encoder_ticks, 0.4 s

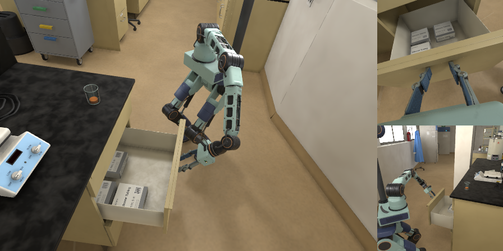R joints -64 81 -12 52 -33 65 125, 499 409 220, 49 -49 -72, -71 -71 0, 56. Torso joints 270. Camera 944 861 1128, -50 -49 -71, -77 63 10
1317,2969,1909,2645,1669,2787,3471,56,270

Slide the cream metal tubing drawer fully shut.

1406,2938,1894,2721,1620,2690,3445,56,269
